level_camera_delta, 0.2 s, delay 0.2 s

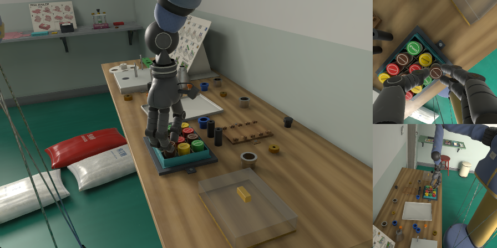R -62 387 679, 0 100 0, -46 0 -89, 25, tips 0 -24 177, 15 23 178, -15 23 178. Camera 460, -2 45 89, 100 4 0

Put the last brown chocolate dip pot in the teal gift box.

R499502499500500500485t500505498i500496499m500496499
